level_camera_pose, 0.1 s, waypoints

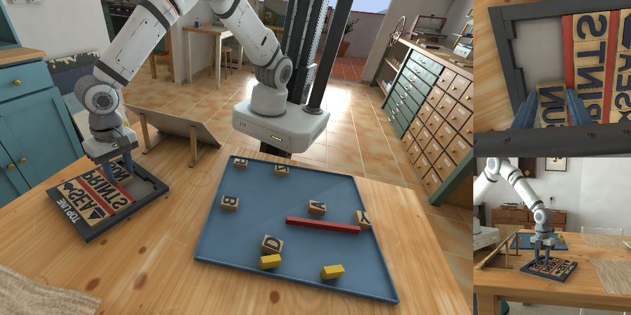R -286 425 468, 0 100 0, -62 0 -79, 41. Base. Camera 460, 5 59 80, 100 -8 0
R428606367500600500438500421041 B500500500

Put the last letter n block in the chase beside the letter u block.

R429606367500600500439500421051
